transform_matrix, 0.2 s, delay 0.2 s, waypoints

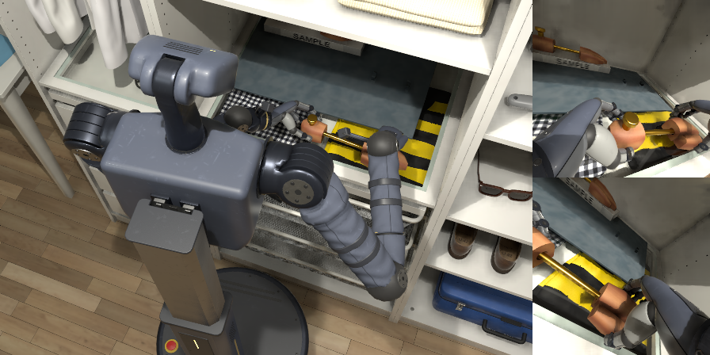R 393 -367 978, -1 0 -100, 99 -16 -1, 73, tips 15 1 125, 21 90 125, 4 90 126, -13 89 121, -28 87 109. L 427 -170 988, -10 -82 -56, -99 12 0, 46, tips 14 -16 124, 24 -76 125, 6 -78 125, -10 -43 56, -22 -42 51. Base. Camera -547 -356 2424, 48 16 -86, 26 -97 -4
right matrix: 0.158 0.987 -0.007 0.393 0.987 -0.158 -0.002 -0.367 -0.003 -0.006 -1.000 0.978; gripper: 0.073; thumb: 0.015 0.001 0.125; index: 0.021 0.090 0.125; middle: 0.004 0.090 0.126; ring: -0.013 0.089 0.121; little: -0.028 0.087 0.109
left matrix: -0.066 -0.993 -0.098 0.427 -0.558 0.118 -0.821 -0.170 0.827 0.000 -0.562 0.988; gripper: 0.046; thumb: 0.014 -0.016 0.124; index: 0.024 -0.076 0.125; middle: 0.006 -0.078 0.125; ring: -0.010 -0.043 0.056; little: -0.022 -0.042 0.051
base: 0.000 0.000 0.000

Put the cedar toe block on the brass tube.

right matrix: 0.164 0.986 0.004 0.394 0.986 -0.164 0.003 -0.360 0.004 0.004 -1.000 0.979; gripper: 0.059; thumb: 0.015 0.030 0.124; index: 0.020 0.074 0.125; middle: 0.004 0.081 0.124; ring: -0.013 0.084 0.121
left matrix: -0.068 -0.993 -0.096 0.427 -0.553 0.117 -0.825 -0.170 0.830 -0.003 -0.557 0.986; gripper: 0.031; thumb: 0.018 -0.055 0.112; index: 0.022 -0.056 0.121; middle: 0.006 -0.058 0.119; little: -0.021 -0.041 0.051
